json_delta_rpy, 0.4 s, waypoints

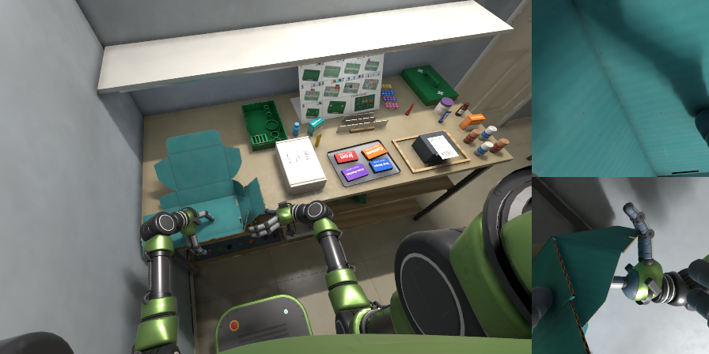R 415 -48 878, 2 98 -21, -74 15 66, 99, tips 0 -60 145, 12 57 146, -12 57 146. L 435 130 819, -15 -30 -94, 92 -40 -2, 112, tips 0 65 145, 12 -67 145, -12 -62 147. Base. Head -13 58. Camera 92 -16 1707, 51 -12 -85, -23 -97 0

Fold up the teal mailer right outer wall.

{"right": {"position": {"x": 8.6, "y": 14.7, "z": 5.7}, "rotation": {"roll": 6.0, "pitch": -0.2, "yaw": 6.2}, "grip": 0.77, "thumb": {"thumb_x": 0.0, "thumb_y": 2.4, "thumb_z": 1.1}, "index": {"index_x": 0.0, "index_y": 0.1, "index_z": -0.1}, "middle": {"middle_x": 0.0, "middle_y": 0.1, "middle_z": -0.1}}, "left": {"position": {"x": 2.3, "y": 6.6, "z": -6.9}, "rotation": {"roll": 4.2, "pitch": 9.0, "yaw": -7.7}, "grip": 0.88, "thumb": {"thumb_x": 0.0, "thumb_y": -0.5, "thumb_z": 1.0}, "index": {"index_x": 0.0, "index_y": 3.3, "index_z": 1.2}, "middle": {"middle_x": 0.0, "middle_y": -1.0, "middle_z": 0.3}}}
